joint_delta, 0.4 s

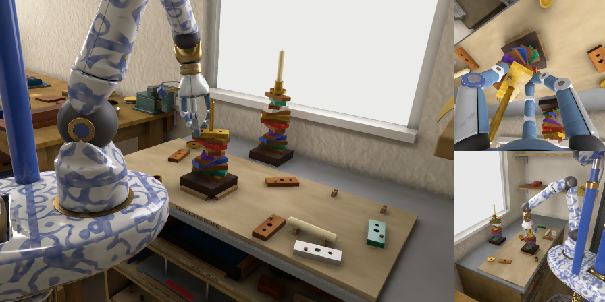R joints 24 16 66 121 -30 57 0, 380 166 194, 10 -14 -98, 52 85 -7, 31, tips 0 -47 149, 9 7 146, -10 6 146. Torso joints 576. Base. Camera -49 -721 499, 48 80 -36, 87 -49 5

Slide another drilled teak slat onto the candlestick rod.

R471483532484525524486559t500482498i534519501m466519501 B500500500
